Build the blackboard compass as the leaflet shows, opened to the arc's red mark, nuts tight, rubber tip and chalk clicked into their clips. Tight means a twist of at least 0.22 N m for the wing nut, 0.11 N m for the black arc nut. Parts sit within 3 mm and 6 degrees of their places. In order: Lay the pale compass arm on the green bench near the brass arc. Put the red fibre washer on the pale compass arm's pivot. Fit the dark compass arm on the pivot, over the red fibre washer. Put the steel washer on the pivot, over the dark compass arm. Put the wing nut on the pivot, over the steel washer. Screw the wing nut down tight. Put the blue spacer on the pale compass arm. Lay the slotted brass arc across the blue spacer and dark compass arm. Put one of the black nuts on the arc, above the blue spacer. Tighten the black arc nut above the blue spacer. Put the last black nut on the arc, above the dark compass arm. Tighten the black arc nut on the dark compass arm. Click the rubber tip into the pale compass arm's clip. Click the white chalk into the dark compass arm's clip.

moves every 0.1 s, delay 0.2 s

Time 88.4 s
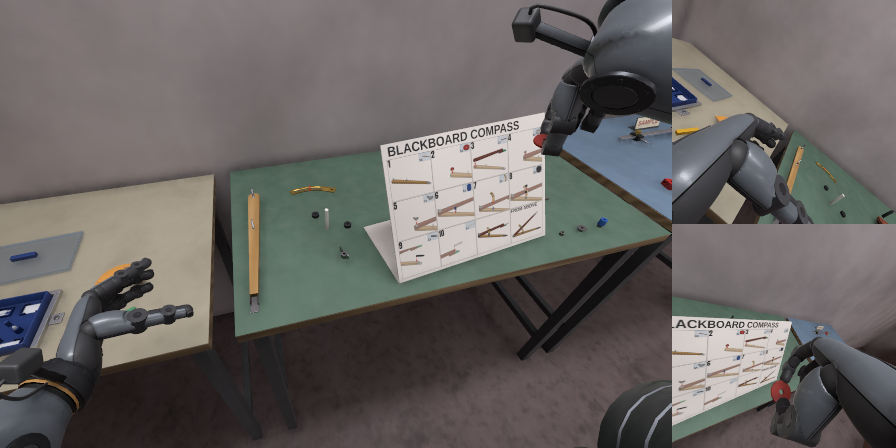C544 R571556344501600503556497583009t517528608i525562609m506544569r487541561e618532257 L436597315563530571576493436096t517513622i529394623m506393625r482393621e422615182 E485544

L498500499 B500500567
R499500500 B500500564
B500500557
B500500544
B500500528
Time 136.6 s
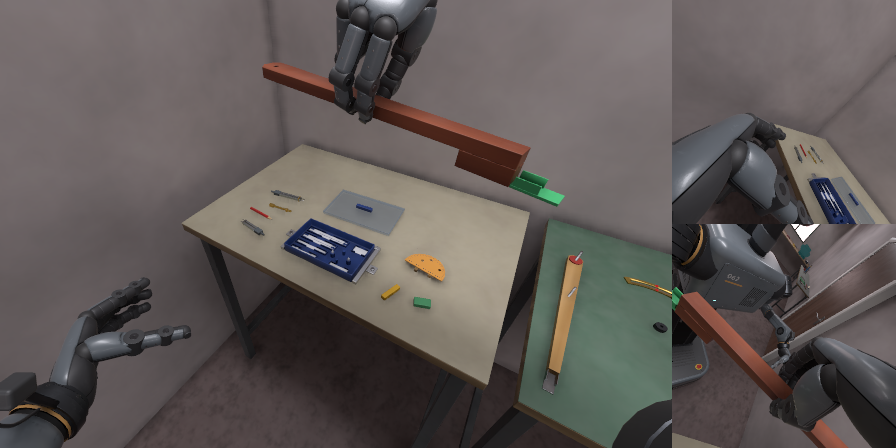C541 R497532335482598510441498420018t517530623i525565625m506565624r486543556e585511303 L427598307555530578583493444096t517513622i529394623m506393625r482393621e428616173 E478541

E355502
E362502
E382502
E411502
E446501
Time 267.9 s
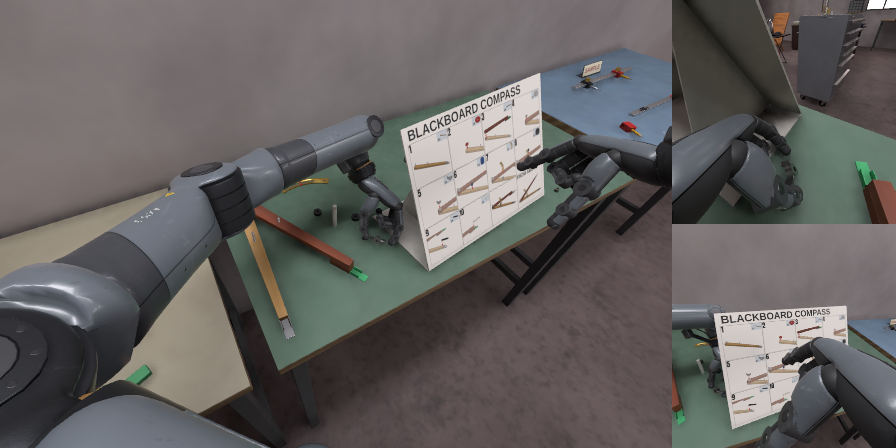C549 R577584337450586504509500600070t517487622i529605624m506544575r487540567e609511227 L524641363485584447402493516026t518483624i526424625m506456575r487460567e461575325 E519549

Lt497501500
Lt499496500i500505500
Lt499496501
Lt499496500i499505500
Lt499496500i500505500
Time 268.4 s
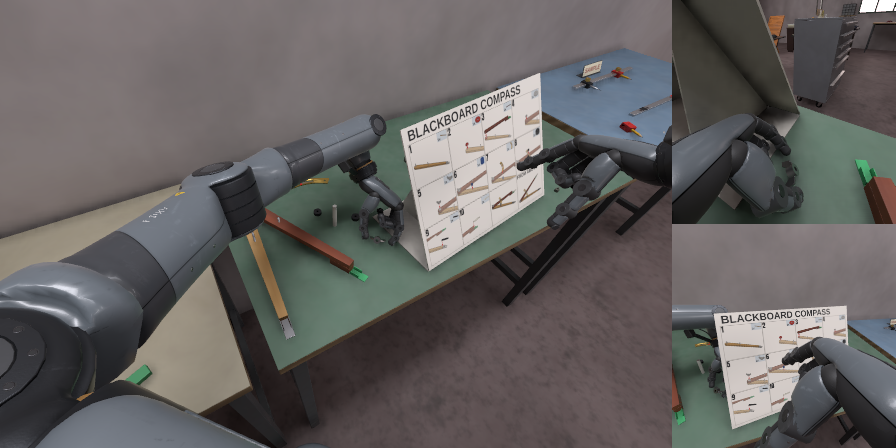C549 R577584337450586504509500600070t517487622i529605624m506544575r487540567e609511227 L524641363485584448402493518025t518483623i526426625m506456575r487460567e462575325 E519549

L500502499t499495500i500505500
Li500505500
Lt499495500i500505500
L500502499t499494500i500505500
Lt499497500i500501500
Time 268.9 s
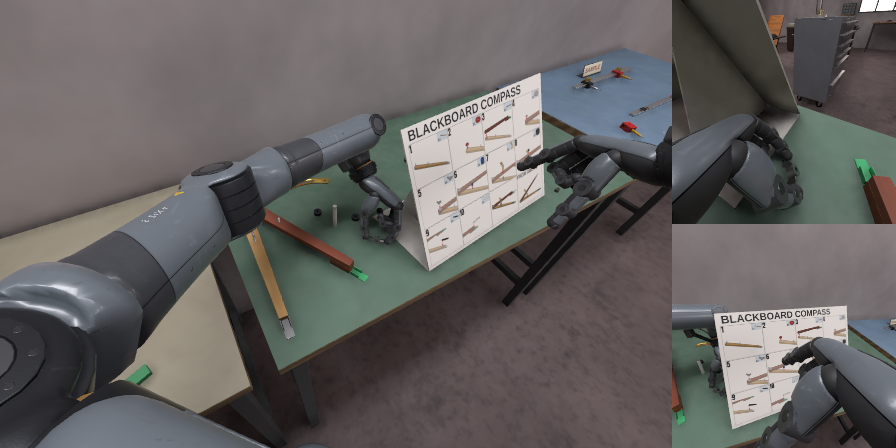C549 R577584337450586504509500600070t517487622i529605624m506544575r487540567e609511227 L524641363485584448402493518020t518481624i525434625m506456575r487460567e462575325 E519549

Lt499493499i499504499m500500499r500500499
Lt500490498i500507498m500500497r500500497
hold
Lt499489498i499508498m500500497r500500497
Lm500500497r500500497
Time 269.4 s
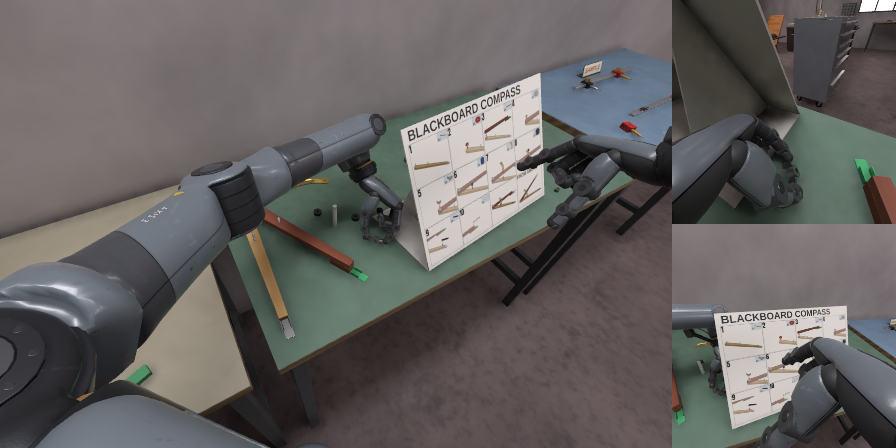C549 R577584337450586504509500600070t517487622i529605624m506544575r487540567e609511227 L524641363485584448402493518017t518480624i525436625m506456573r487460565e461575325 E519549

Lm500500497r500500497
Lm500500497r500500497
hold
Lm500500497r500499497
hold
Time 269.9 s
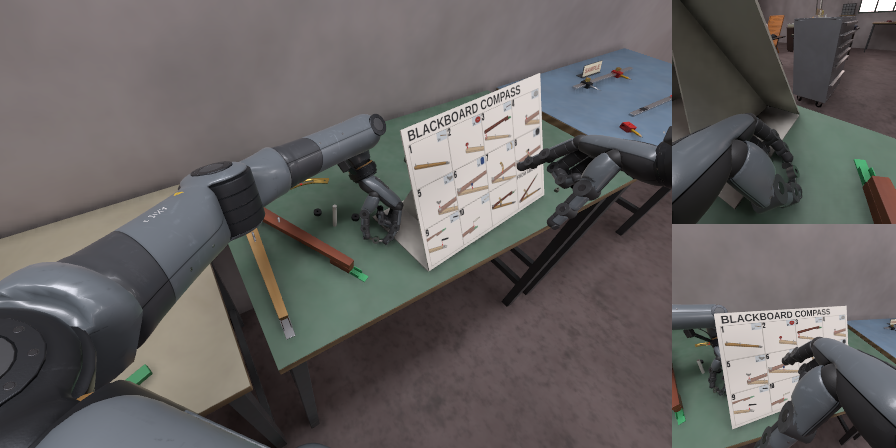C549 R577584337450586504509500600070t517487622i529605624m506544575r487540567e609511227 L524641363485584448402493518017t518480624i525436625m506456568r487459560e461575325 E519549

Lt500490498m500500497r500499498
hold
Lm500499498r500499499
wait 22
L500500500
L500498500
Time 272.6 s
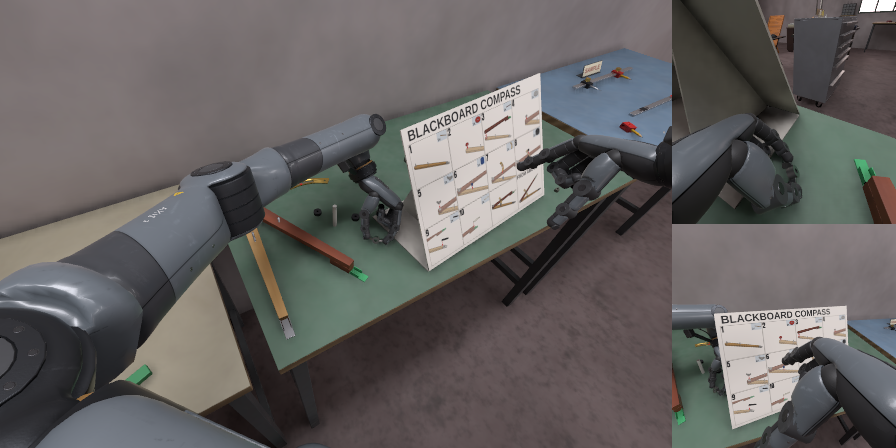C549 R577584337450586504509500600070t517487622i529605624m506544575r487540567e609511227 L524641363485584448402493518018t518480624i525436625m506455564r486458557e461575325 E519549

L500496500
L500494499t500493499
L500493499t501498500i500501499m500500501r500500501
L500495500t501499500m500501502r500501502
L500497500t501498500i500502500m500501503r500501503
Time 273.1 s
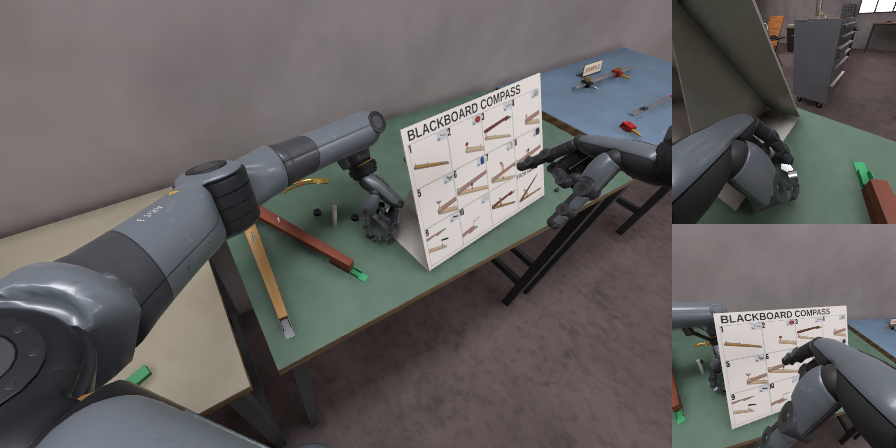C549 R577584336450586504509500600070t517487622i529605624m506544575r487540567e609511227 L524639363485584448402493518010t516475623i525440624m506455564r486458557e459575325 E519549

Lt500498500m500501503
Lt500498500m500500502
Lt499497501i500500501m500500508r500501507
Lt500497501i500502501
Lt500496501i500503501
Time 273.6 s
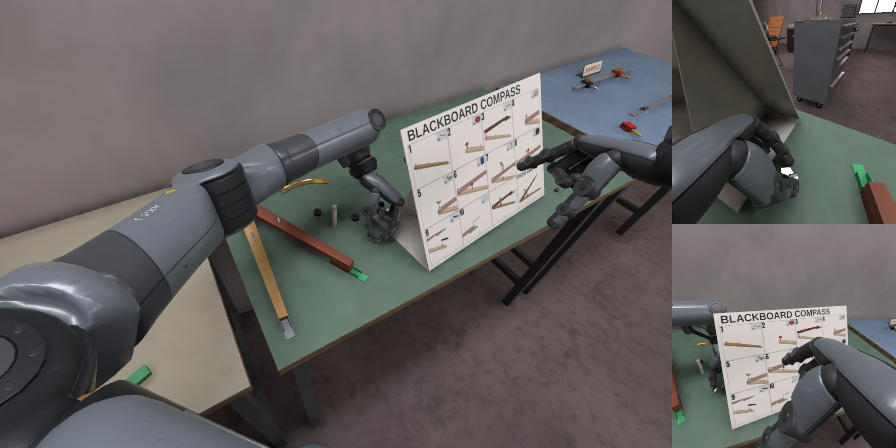C549 R577584337450586504509500600070t517487622i529605624m506544575r487540567e609511227 L524638363485584447402494518006t517472623i525442624m506456569r487459562e459574325 E519549

Lt500495500i500505500
Lt500494500i500506500
Lt500494500i500505500
Lt500495500
Lt500497499i500505498
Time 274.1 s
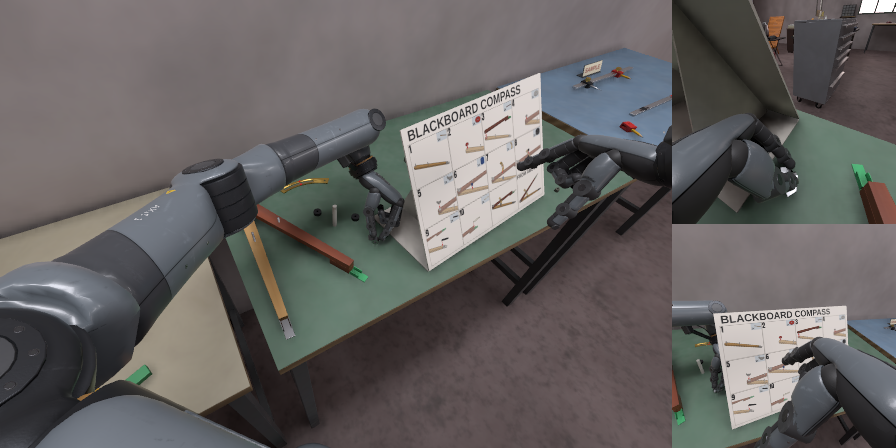C549 R577584337450586504509500600070t517487622i529605624m506544575r487540567e609511227 L524638363485584447402494518000t517465624i524447626m506456575r487459567e459574325 E519549

Lt500493498i499509497m500500497r500500497
Lt500492497
Lt500497499i500503499m500500497r500500497
Lm500500497r500500497
Lt501497499m500500497
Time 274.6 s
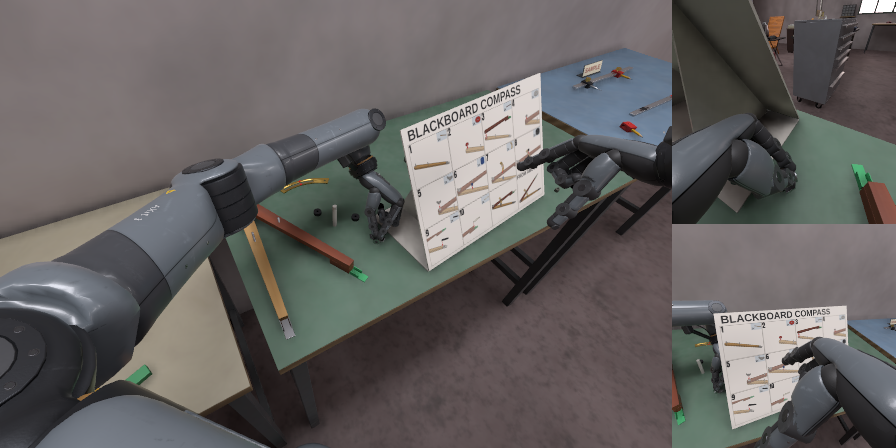C549 R577584337450586504509500600070t517487622i529605624m506544575r487540567e609511227 L524638363485584448402494518000t517461623i524451624m506456572r487459564e459574325 E519549

Lr500499498
hold
hold
hold
hold
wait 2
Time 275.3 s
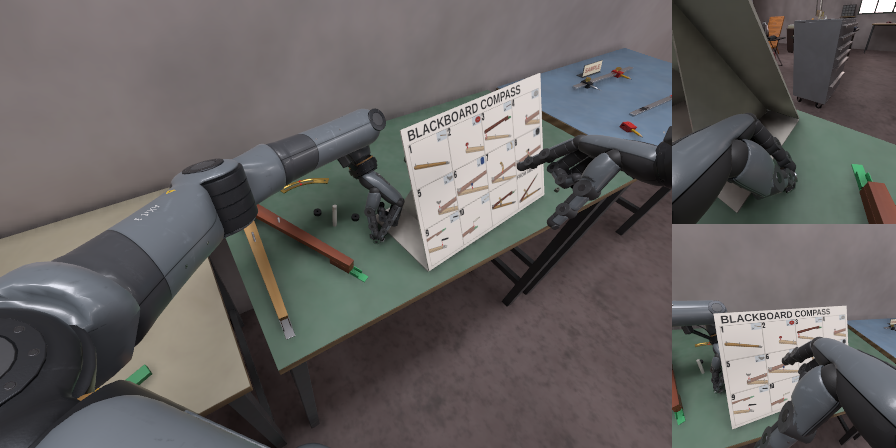C549 R577584337450586504509500600070t517487622i529605624m506544575r487540567e609511227 L524638363485584448402494518000t517462623i524450625m506456569r487458561e459574325 E519549

Lt500497499
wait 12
Li500502499
hold
hold
hold
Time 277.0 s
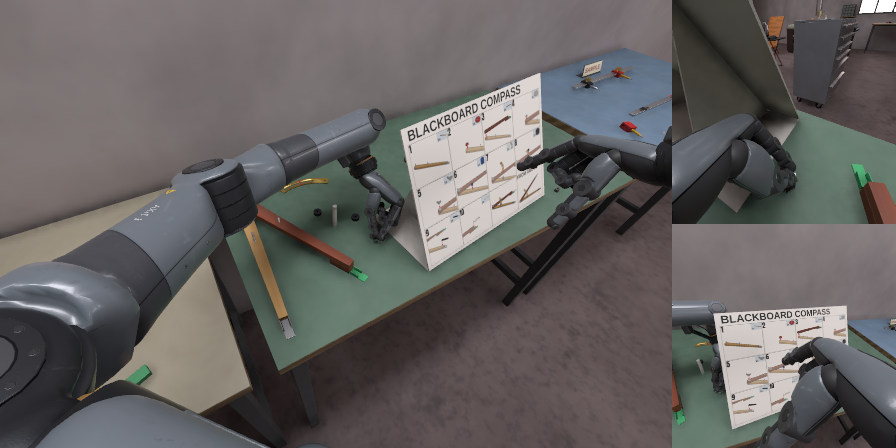C549 R577584337450586504509500600070t517487622i529605624m506544575r487540567e609511227 L524638363485584448402494518000t516462623i524450625m506456569r487458561e459574325 E519549

Li500503499
hold
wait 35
L500497500
L499495500501500500500
L499496500
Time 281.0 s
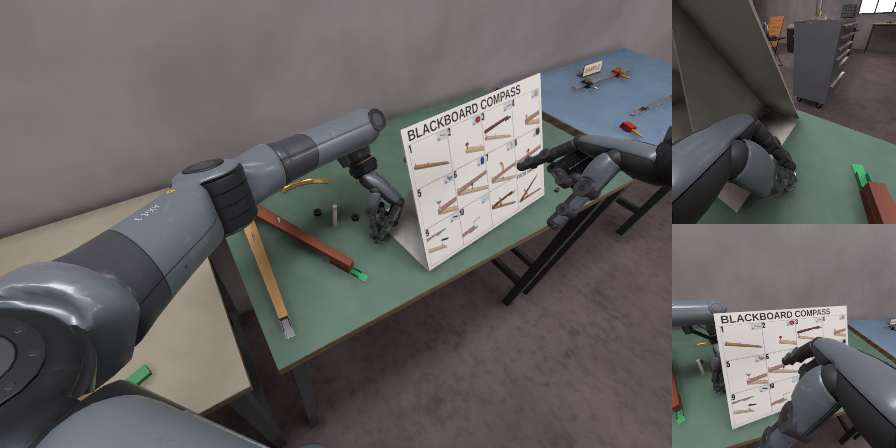C549 R577584337450586504509500600070t517487622i529605624m506544575r487540567e609511227 L524637363485584448402494518000t516461623i524450625m506456569r487458561e458574325 E519549

hold
hold
hold
L497499499506499498500
L494497497512498497500
L489496495518498495500
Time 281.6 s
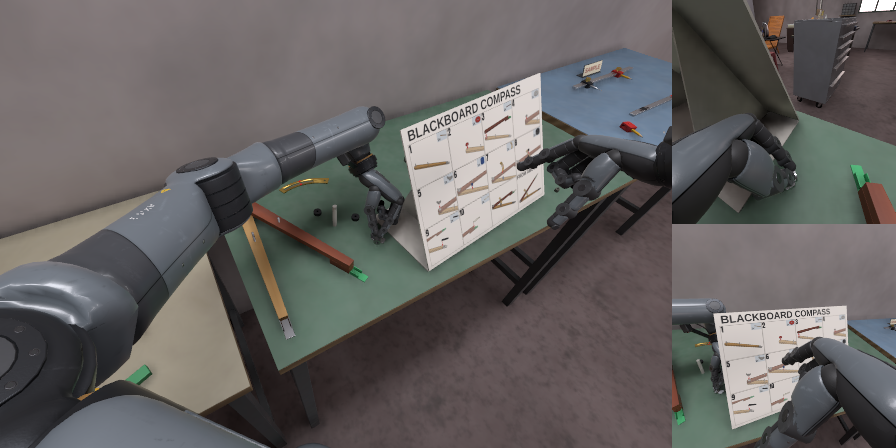C549 R577584336450586504509500600070t517487622i529605624m506544575r487540567e609511227 L524636363485585449402494518000t516461623i524450625m506456569r487458561e453574326 E519549

L488496493522497493500i500504499
L490497492521497493500
L493497493516498495500
L497498496509499497500
L500499498503500499500i500503499
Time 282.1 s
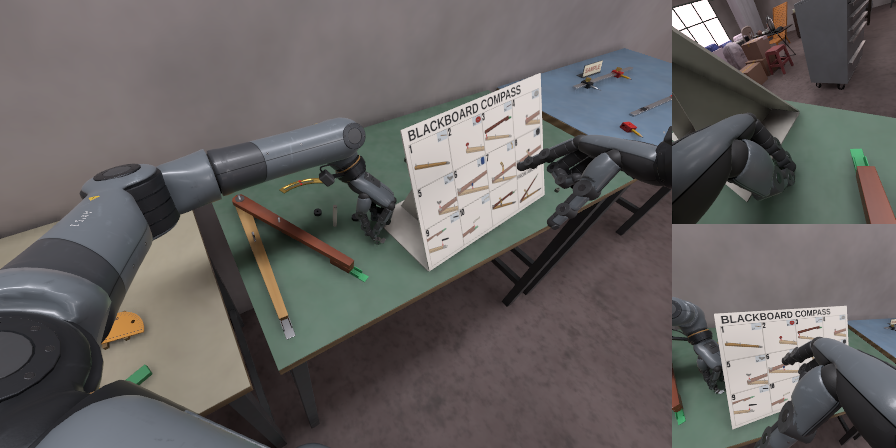C549 R577584337450586504509500600070t517487622i529605624m506544575r487540567e610511227 L519635362495597478401498512000t516461623i524450625m506456569r487458561e430575323 E519549

hold
L500500500i500502499
hold
Lt501497499
Lt501499500i500497501
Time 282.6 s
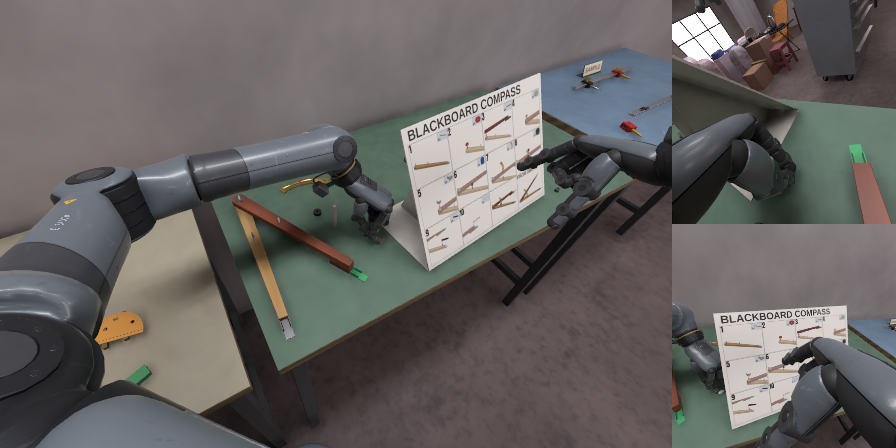C549 R577584336450586504509500600070t517487622i529605624m506544575r487540567e609511227 L518635361498599486401499511000t516462623i524451624m506456569r487458561e424574321 E519549

Lt500511502i501483504m500500501r500500501
Lt499527503i504460504m500500503r500501502
Lt501542500i505451500m500500505r500501504
Lt501537497i504457496m500500505r500501505
Lt501524496
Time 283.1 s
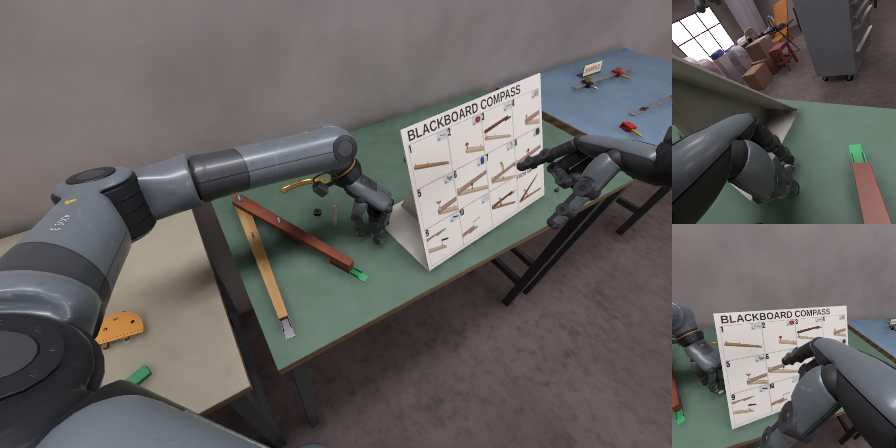C549 R577584337450586504509500600070t517487622i529605624m506544575r487540567e609511227 L518635361498599486401499511033t516488626i526420629m506456572r487459563e425574321 E519549

Lt500512497
hold
hold
hold
hold
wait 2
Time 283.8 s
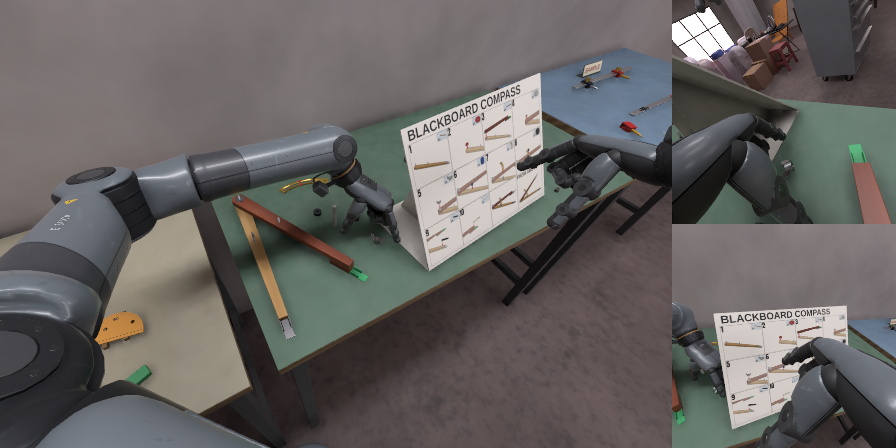C549 R577584337450586504509500600070t517487622i529605624m506544575r487540567e609511227 L518635361498599486401499511071t516513622i529395624m506456575r487460567e425574321 E519549

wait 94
Lt501499500i500501500
Lt500494502i499506501
Lt500489502i499511501
Lt500485500i499515498
Lt500487497i499513495
Lt500490492i499506496
Li500504495
Lt500498500i500502499
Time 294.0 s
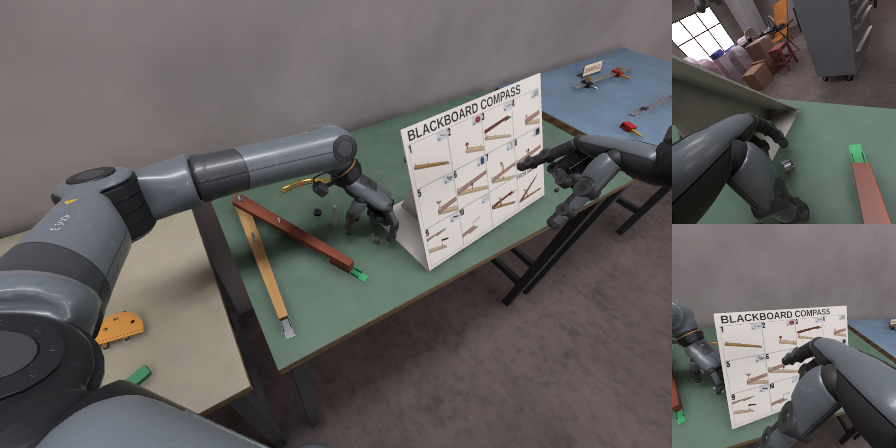C549 R577584337450586504509500600070t517487622i529605624m506544575r487540567e609511227 L518635361498599486401499511046t517497623i527412622m506456575r487460567e425574321 E519549

Lt500501501i500500499
L501501500501500501500t500498498i500501499
L502503501502499502500t501496498i500503499m500500499r500500499
L505504501504498504500t500499496i500502496m500499500r500500501
L506506502506497506500t500497493i500503493m500500501r500500501e505494504
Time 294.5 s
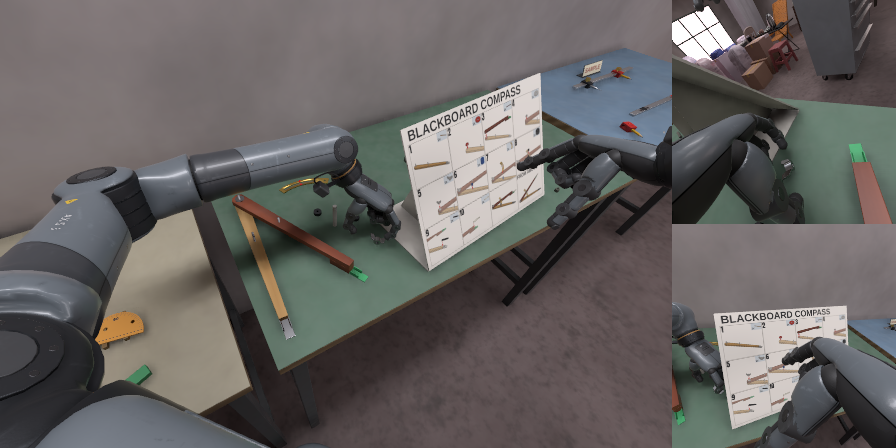C549 R577584337450586504509500600070t517487622i529605624m506544575r487540567e609511227 L519635361497599487401498510037t517490617i527417618m506456575r487460566e425574321 E519549

L507506503506497507500i500503493m500500501
L507506503506497507500t500496494i500504494
L506506502505497506500t500496497i500505498r500500499
L504505501504498505500t500497499i500501500
L502502501503499503500t500497499i500502499m500500499
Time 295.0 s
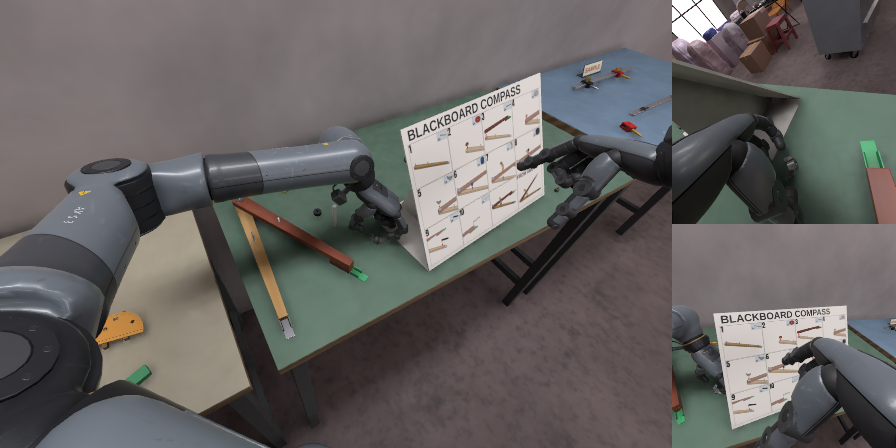C549 R577584337450586504509500600070t517487622i529605624m506544575r487540567e609511227 L522639363485599497401485504029t517485608i527423609m506456575r487460567e429572323 E519549

L501500500t500499499i500501499
Lt500498499i500503499
Lt500496499i500505499m500500497r500500497
Lt499500500i500500501m500500501r500500501
Lt500500501i500499501m500500501r500500501
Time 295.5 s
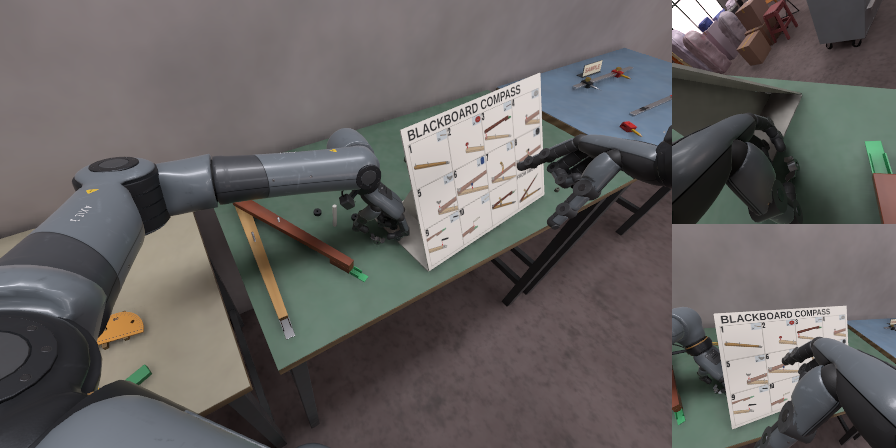C549 R577584337450586504509500600070t517487622i529605624m506544575r487540567e609511227 L522639363482598499402482503024t517482607i526427608m506456574r487460566e430572324 E519549

hold
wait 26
L501500500499500497500
L501500500498501494500t500499499i500501499
L502500500498502492500i500501500
L503500500498502490500
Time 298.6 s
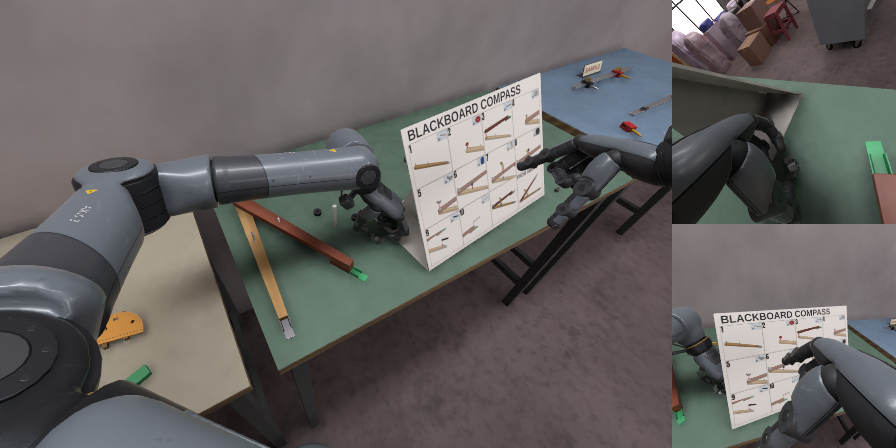C549 R577584337450586504509500600070t517487622i529605624m506544575r487540567e609511227 L523639363484599498401484503024t517481608i526426609m506456575r487460567e430572324 E519549

L503501500497502490500t500498500i500502500m500500499r500500499
L502501500497502491500t500499500i500501500m500501500r500500501
L502503500m500500501r500500501
L500504500500500498500m500500501
L500504500
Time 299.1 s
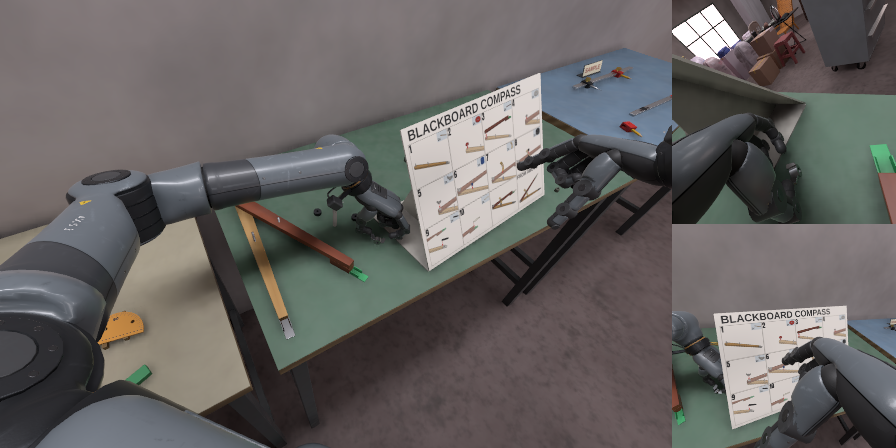C549 R577584337450586504509500600070t517487622i529605624m506544575r487540567e609511227 L524640363501600494400501507021t517480607i526428609m506456574r487460566e427576321 E519549

L499503500r500500499
L499502500
L498502500
L498502500
L499502500
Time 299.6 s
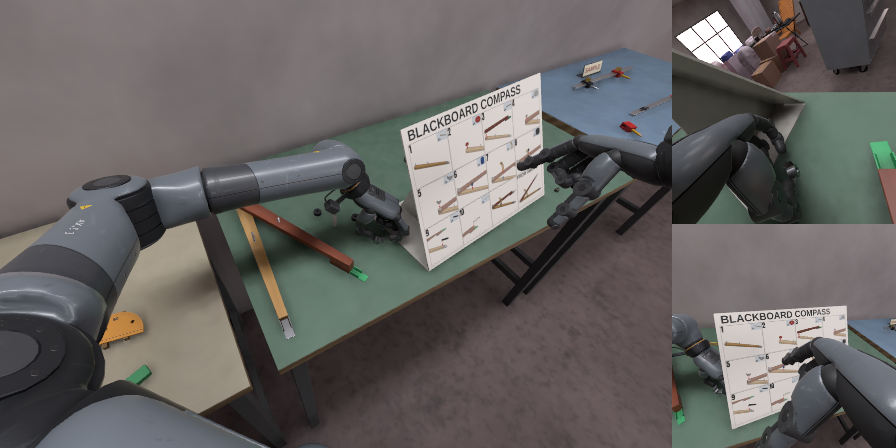C549 R577584337450586504509500600070t517487622i529605624m506544575r487540567e609511227 L524642363502600494400503507021t518480607i526428609m506456575r487460567e427577321 E519549

L499501500
L499501500
hold
hold
hold
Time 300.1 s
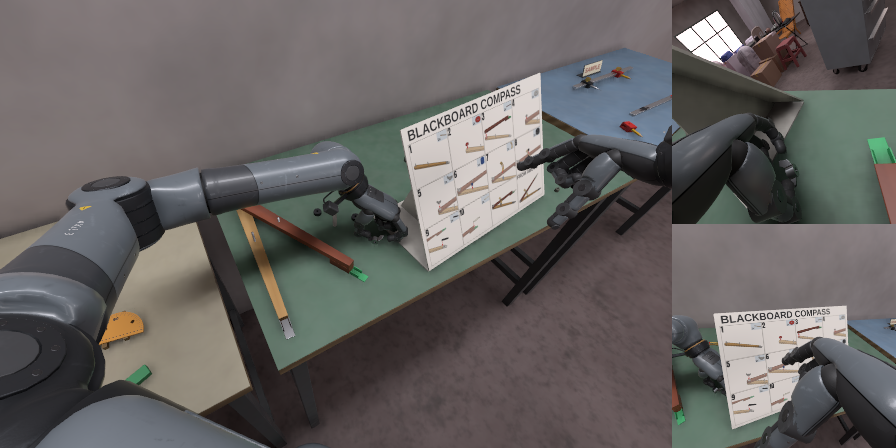C549 R577584337450586504509500600070t517487622i529605624m506544575r487540567e609511227 L524643363502600494400503507021t518480607i526428609m506456575r487460566e427578321 E519549

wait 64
L499499500499500497500
L497498501498500494500
L495498501497500492500
L494498501497500491500
L495500500497501492500
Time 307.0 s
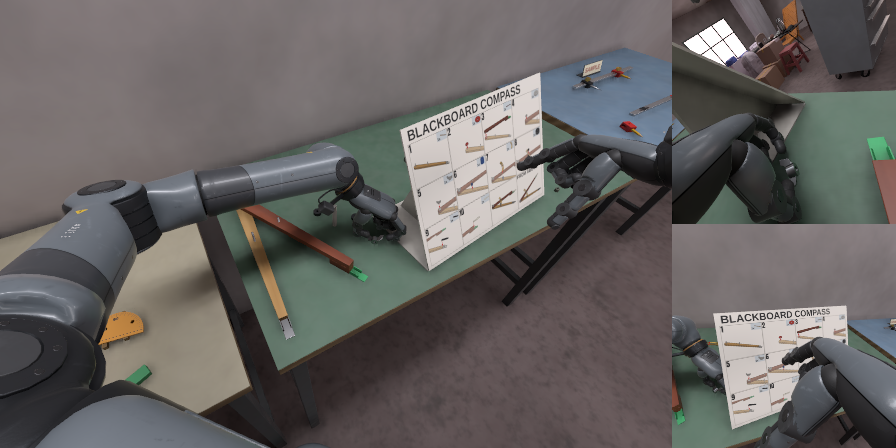C549 R577584337450586504509500600070t517487622i529605624m506544575r487540567e609511227 L523642363510599491401510507021t518480607i526428609m506456575r487460566e425579319 E519549

L498501500498501494500
L500503500
L500504500
L500504500
L499503500
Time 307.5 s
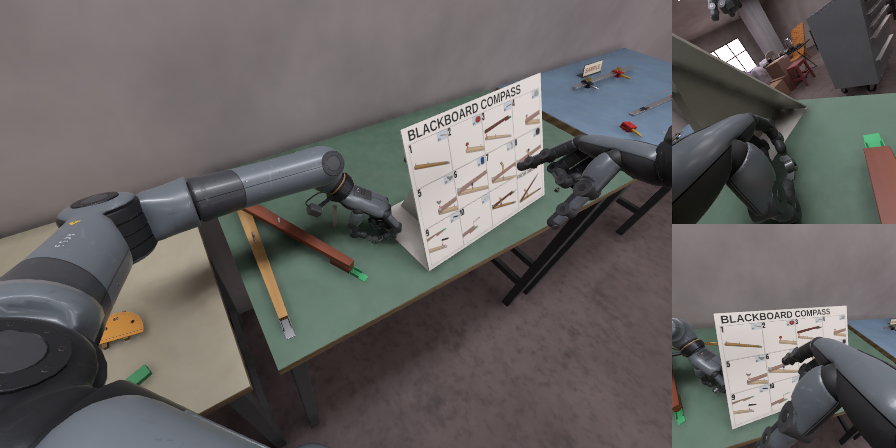C549 R577584337450586504509500600070t517487622i529605624m506544575r487540567e609511227 L522643363518598488402519507021t518480607i526428609m506456575r487460566e423582317 E519549

L499502500
hold
hold
Lt500501501
hold
hold
Lt499501501
hold
Lt499502501
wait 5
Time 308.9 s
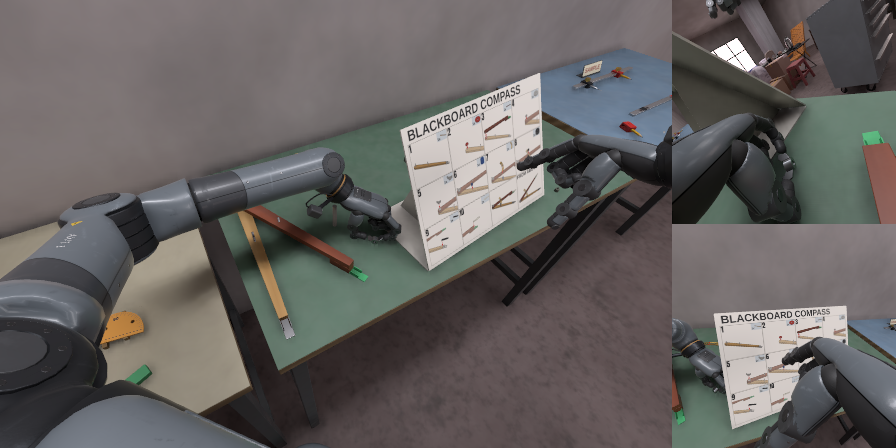C549 R577584337450586504509500600070t517487622i529605624m506544575r487540567e609511227 L522643363518598489402519507021t517480607i526428609m506456575r487460566e423582318 E519549

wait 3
Lt500502500
hold
hold
L500502499
Li500501500
L499503499t500497501i500505500
Lt500496501
Li499505500
Lt500501500i500501499
Lt501498499i500503498m500500498r500500498
Lm500500497r500500497
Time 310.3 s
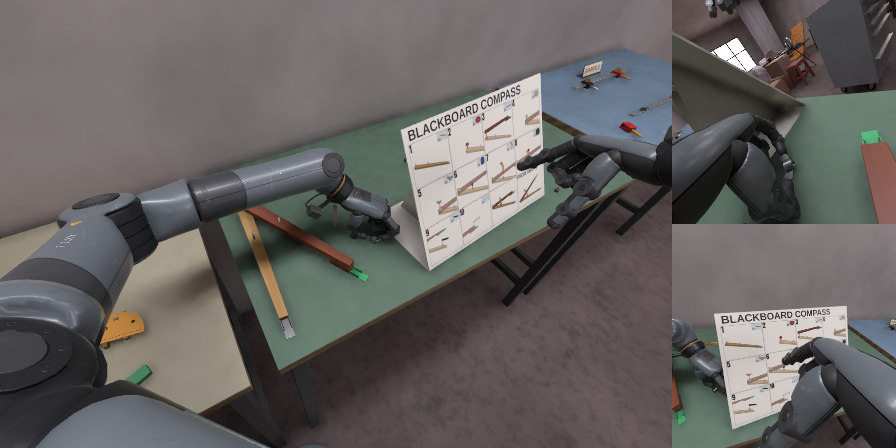C549 R577584337450586504509500600070t517487622i529605624m506544575r487540567e609511227 L522643363518598489402519507018t517478608i526431609m506456575r487460566e423582318 E519549

Lt501496500i500504499m500500497r500500497
Lm500500497r500500497
Lm500500497r500500497
Lm500500497r500500497
hold
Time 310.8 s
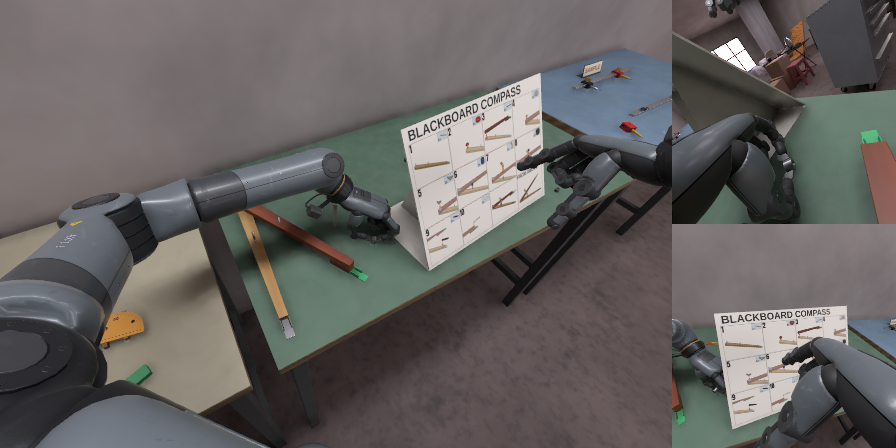C549 R577584337450586504509500600070t517487622i529605624m506544575r487540567e609511227 L522643363518598489402519507017t517478608i526431609m506456571r487460562e423582318 E519549

Lm500500497r500499498
hold
hold
Lm500499498r500499499
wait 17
L501502499
L500501500
L500500500500500502500
L500499500501500505500
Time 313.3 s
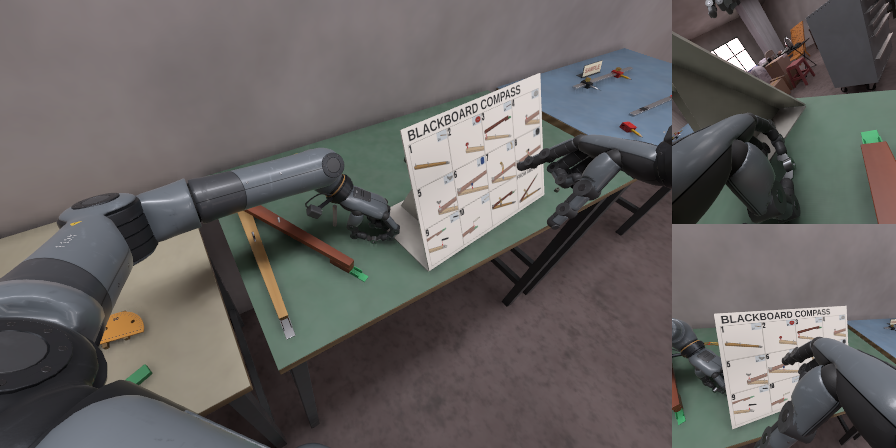C549 R577584337450586504509500600070t517487622i529605624m506544575r487540567e609511227 L522643363518598489402519507018t517478608i526432609m506455565r487458558e423582318 E519549

L500499500502500508500e503489506
L501498500502500510500
L501498500502500510500
L502499499503500510500
L501499499503500509500
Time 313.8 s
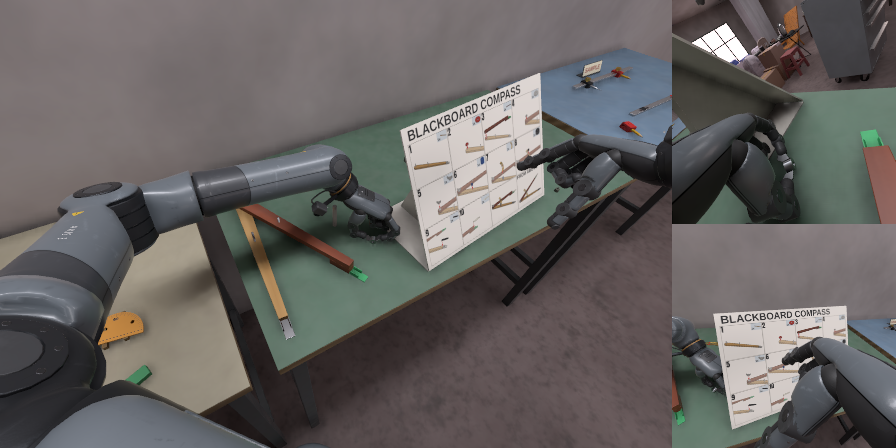C549 R577584337450586504509500600070t517487622i529605624m506544575r487540567e609511227 L521643363505599491400506507018t517478608i526432609m506455565r487458558e426577320 E519549

L501499500502500507500
L500499500501500504500
L500500500
hold
hold
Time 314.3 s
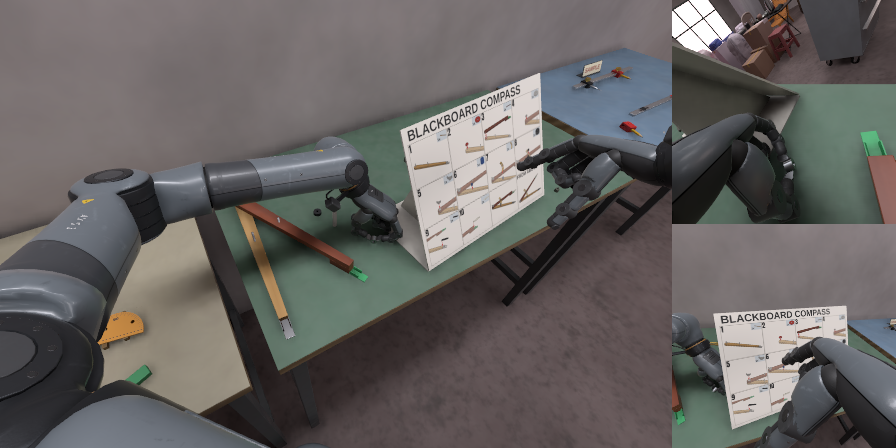C549 R577584337450586504509500600070t517487622i529605624m506544575r487540567e609511227 L521643363493600495401493508018t517478608i526432609m506455565r487458558e428575322 E519549

hold
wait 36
L499499500503500499500
L499499499507500498500
L499499498513500498500
L499498498519500497500
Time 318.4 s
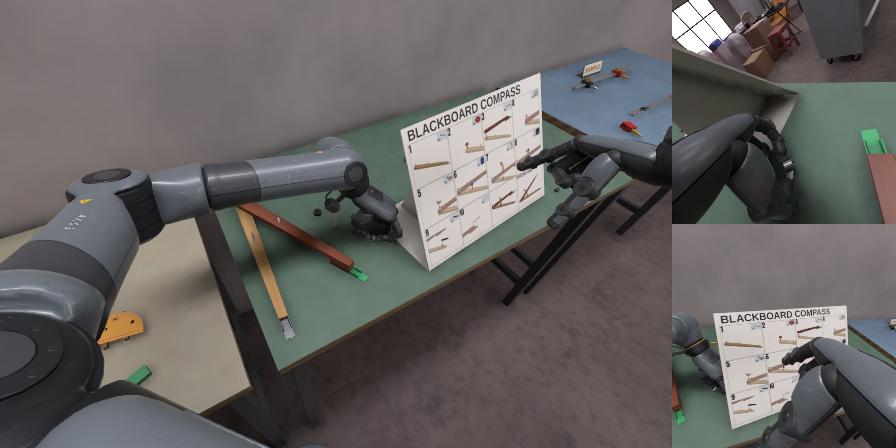C549 R577584336450586504509500600070t517487622i529605624m506544575r487540567e609511227 L521643363494600499400494507018t517478608i526432609m506455565r487458558e426575321 E519549

L500497498521500495500
L500497498522500495500
L499498498522500495500
L500499497522500495500
L500499498522500495500
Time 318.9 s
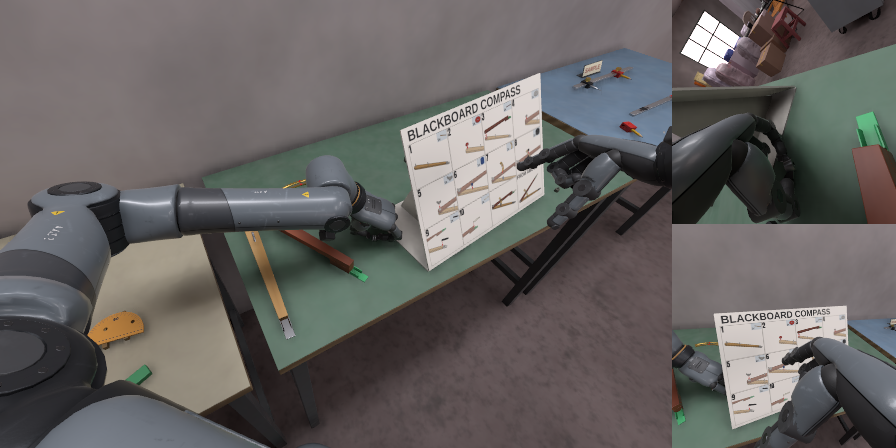C549 R577584337450586504509500600070t517487622i529605624m506544575r487540567e609511227 L521641364502593536400499506018t517478608i526432609m506455565r487458558e416578315 E519549

L500499498522500495500
L499500498523500495500
L499501499522500495500
L498502500519500496500
L499502500515500497500
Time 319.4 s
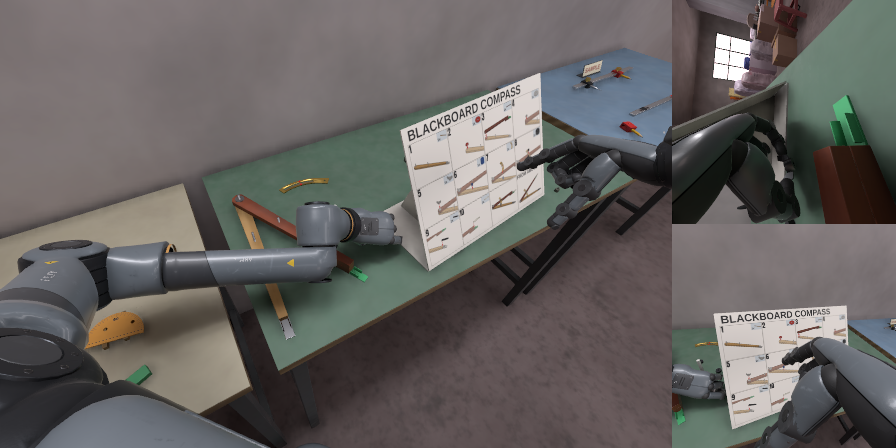C549 R577584337450586504509500600070t517487622i529605624m506544575r487540567e609511227 L521640363510571570401507508018t517478608i526432609m506455565r487458558e411595301 E519549

L499503500508499499500
L499502500503499500500
L499501501
L500501501501500500500
hold
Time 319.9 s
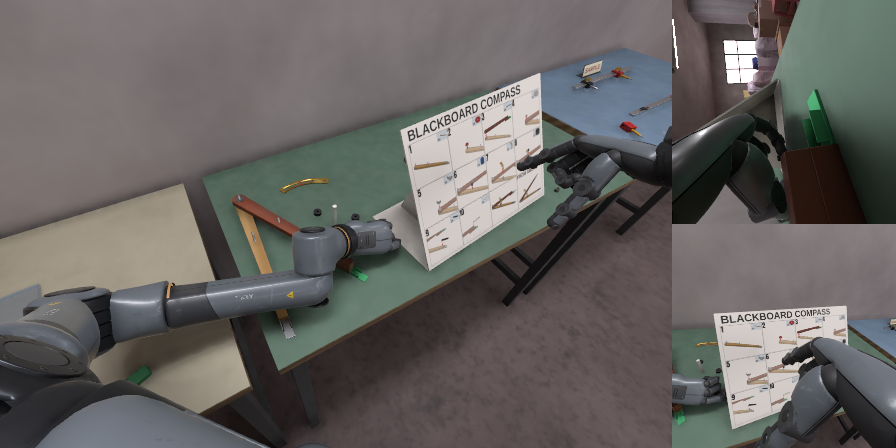C549 R577584337450586504509500600070t517487622i529605624m506544575r487540567e609511227 L521641363511561579401508508018t517478608i526432609m506455565r487458558e411602294 E519549

Lt501495498i500504500
hold
Lt500495498
Li500504499
hold
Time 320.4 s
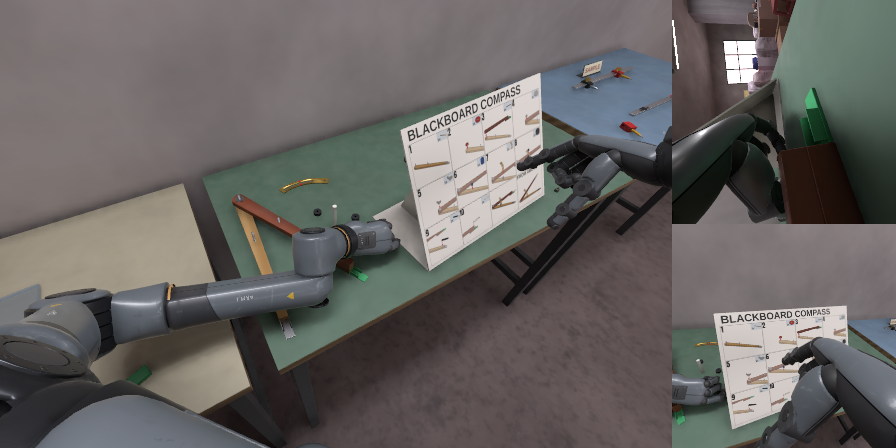C549 R577584337450586504509500600070t517487622i529605624m506544575r487540567e609511227 L521641364511560579401508508016t517476608i526433609m506455565r487458558e411603293 E519549

hold
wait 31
Lt502497498
hold
hold
hold
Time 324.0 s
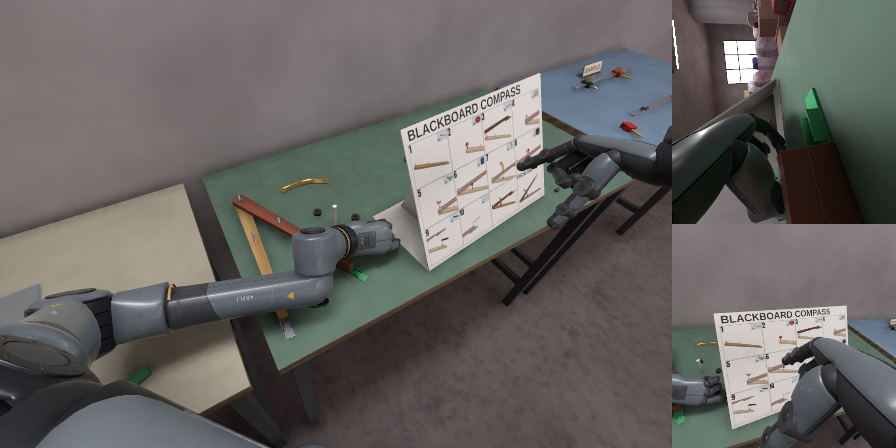C549 R577584337450586504509500600070t517487622i529605624m506544575r487540567e609511227 L521641364511560579401508508015t517476608i526433610m506455565r487458558e411603293 E519549

hold
Lt501498499i500503499
Lt500499500i500501500
Lt500501500i500499500
Lt500502500i500499500
Lt500503500i500498500
Lt500503500i500497500
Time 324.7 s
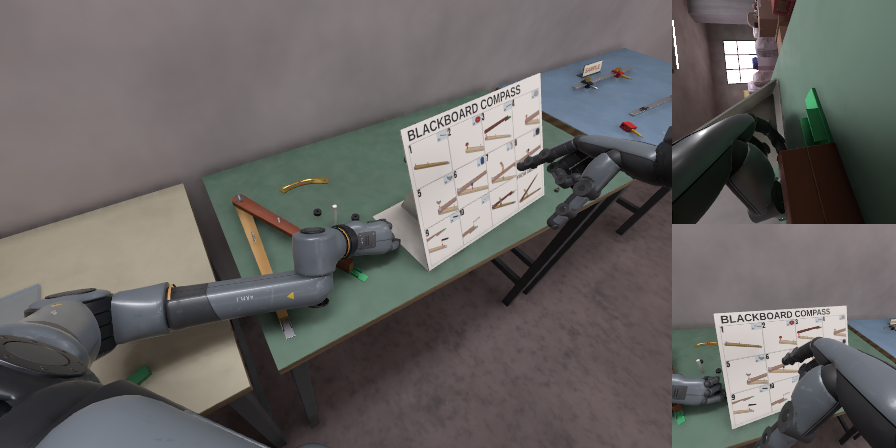C549 R577584337450586504509500600070t517487622i529605624m506544575r487540567e609511227 L521641364511560579401508508017t517477608i526431610m506455565r487458558e411603293 E519549

Lt500505500i501494500m500501503r500501503
Lt500503499i500495499m500500505r500501505
Lt500502500m500501507r500501505
Lr500501505
Lm500500504
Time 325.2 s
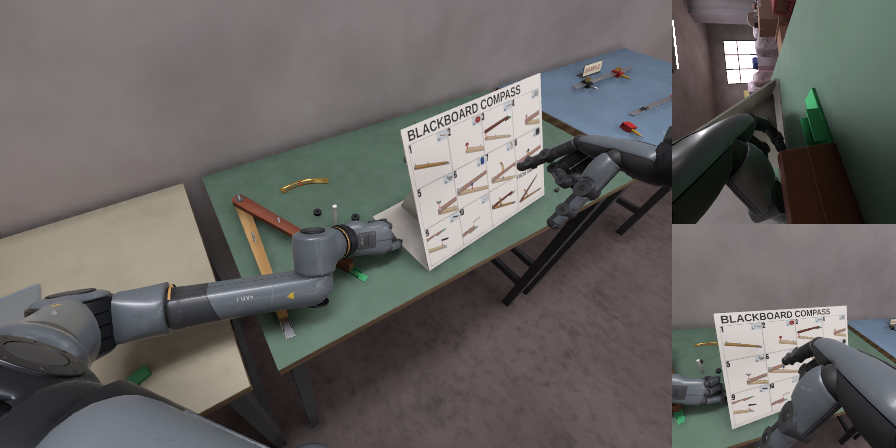C549 R577584337450586504509500600070t517487622i529605624m506544575r487540567e609511227 L521641364511560579401508508025t517482607i526426609m506456569r487459562e411603293 E519549

hold
L500498500r500500501
L500494500m500500501r500500501
L500490500499500500500
L499487499495498499500
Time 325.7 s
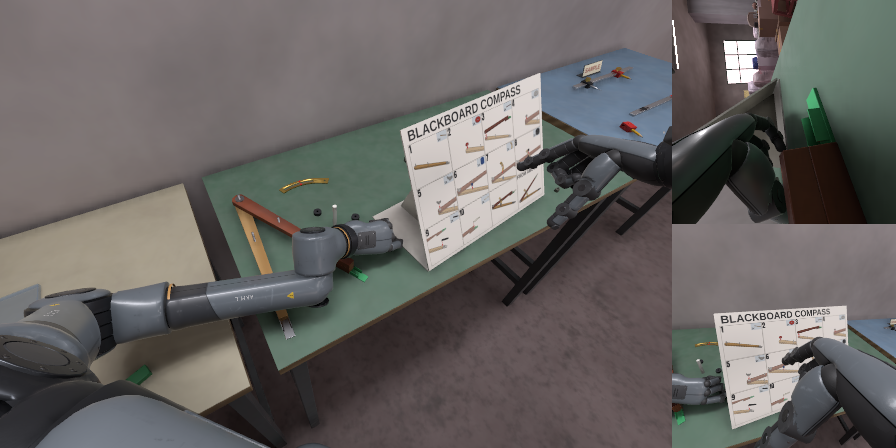C549 R577584337450586504509500600070t517487622i529605624m506544575r487540567e609511227 L521640364511560579401508508025t517482608i527425609m506456574r487460566e411602294 E519549

L498487499489495499500
L497489499483492498500
L496492499477489498500
L496494499475488498500
L496495500474488497500
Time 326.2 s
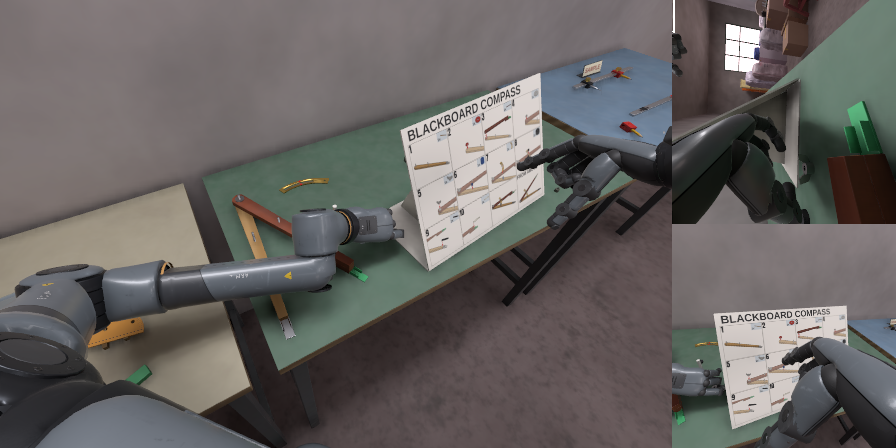C549 R577584337450586504509500600070t517487622i529605624m506544575r487540567e609511227 L519635363505577563401511494025t517482608i527425609m506456575r487460567e410595301 E519549

L496497501474488497500
L497497500476489498500
L498498500482492498500
L498499500489495499500
L499499500495497500500
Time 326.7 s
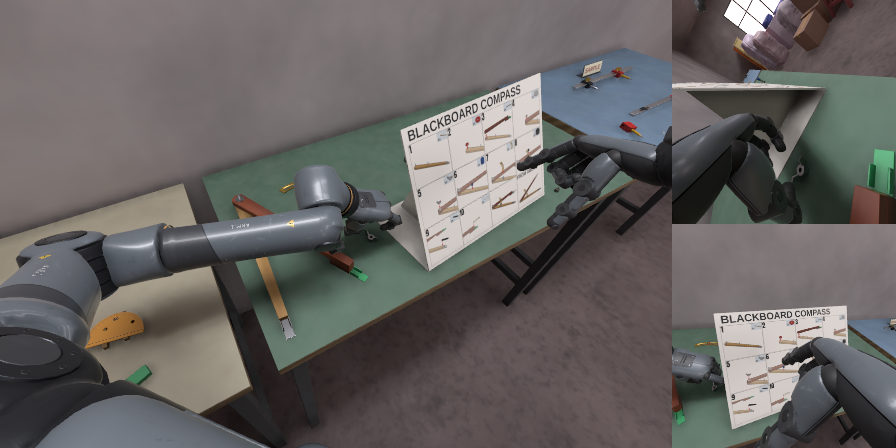C549 R577584336450586504509500600070t517487622i529605624m506544575r487540567e609511227 L518633362500596528405508471025t517482608i527425609m506456575r487460567e412589307 E519549

hold
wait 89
Lt500500501i500499502
Lt500505508i500492510
Lt500516514i502481515
Lt500524512i502475511
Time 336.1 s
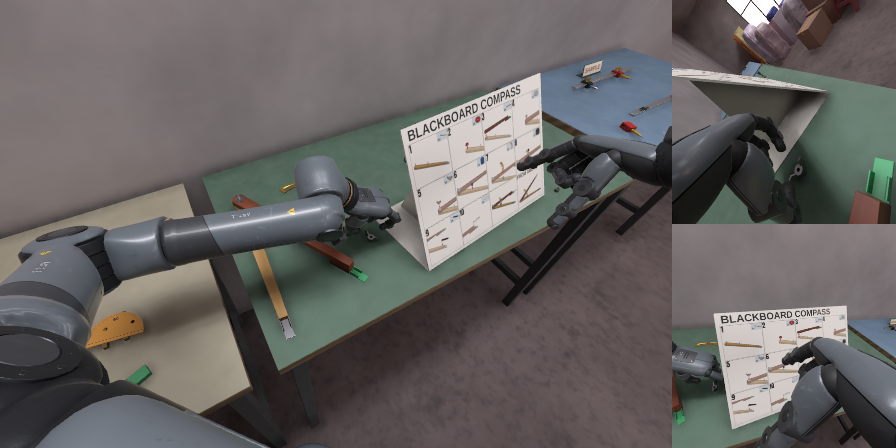C549 R577584337450586504509500600070t517487622i529605624m506544575r487540567e609511227 L517633362499598521406506467025t517482608i527425609m506456575r487460567e413588308 E519549

Lt500524506i502481504
Li501490500
Lt500507499
hold
hold
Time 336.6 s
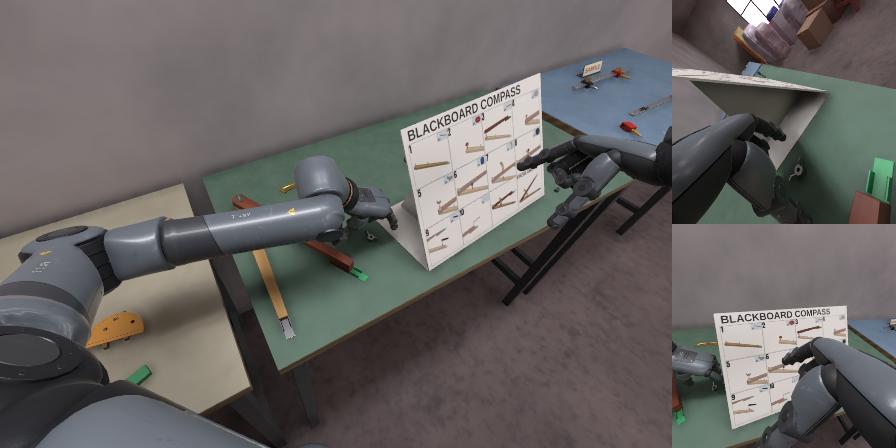C549 R577584337450586504509500600070t517487622i529605624m506544575r487540567e609511227 L517633362499598521406506467069t517511622i529395624m506456575r487460567e413588308 E519549

Lt500501500
Lt500500501i500499500
L500500500499498499500
L500500501499496499500t501496501i500503501
L500499501499494499500t500496501
